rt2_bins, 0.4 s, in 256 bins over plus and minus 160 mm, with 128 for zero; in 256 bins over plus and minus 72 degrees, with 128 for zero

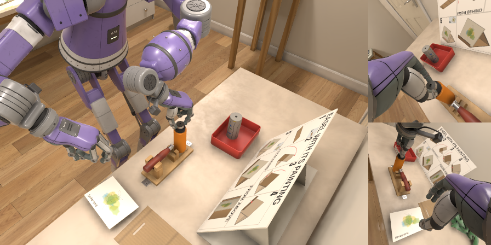R 439 -370 222, 0 0 -100, 72 70 0, 51, tips 15 14 124, 24 80 125, 7 80 125, -10 40 66. L 473 -86 147, 0 0 -100, -34 -94 0, 10, tips 15 -30 124, 15 -65 125, 6 -43 74, -10 -40 66. Base. Camera 887 -520 803, -46 50 -74, 72 69 2

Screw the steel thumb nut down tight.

0 128 128 128 128 128 128 121 128 128 128 128 128 128 128 128 128 128 128 128 129 129 128 128 128 99 255 129 123 126 129 132 127 128 128 125 128 128 126 128 128 128
